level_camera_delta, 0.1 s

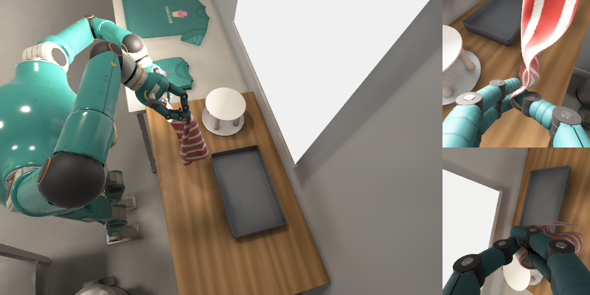R -31 625 449, 73 68 -6, -63 64 -44, 0, tips 0 -1 145, 12 1 147, -12 5 146. L -118 881 678, 53 67 -52, -74 6 -67, 0, tips 0 5 146, 12 -3 147, -12 -6 147. Base. Camera 1059, 10 87 48, 99 -11 0

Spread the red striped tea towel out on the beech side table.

R484521478506503518500t500526482i500477486m500478487 L482480508511509508501t500470479i500525485m500525486 B500500500
